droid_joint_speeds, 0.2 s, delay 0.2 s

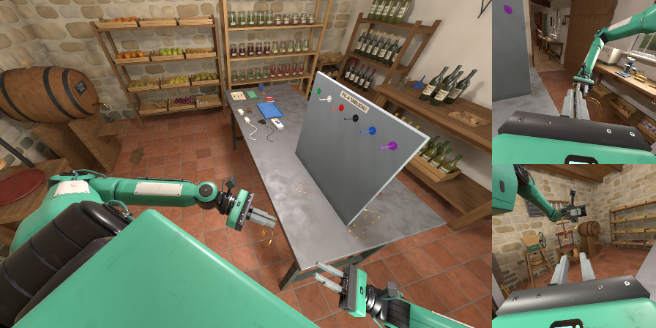R joints 65 49 -125 108 -150 -49 13, 353 -70 1028, -8 99 11, 100 8 0, 24. L joints 9 66 -45 135 127 -20 100, 364 107 1134, 21 -97 -15, -98 -21 1, 4. Torso joints 825. Base. Camera 122 45 1618, 60 37 -71, 52 -85 0

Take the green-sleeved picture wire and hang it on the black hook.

[0.00, 0.00, 0.00, 0.01, 0.00, 0.00, -0.01, 0.78, -0.01, 0.00, 0.00, 0.01, 0.00, 0.01, 0.00, 0.98, 0.000, -0.004, 0.009, -0.01]
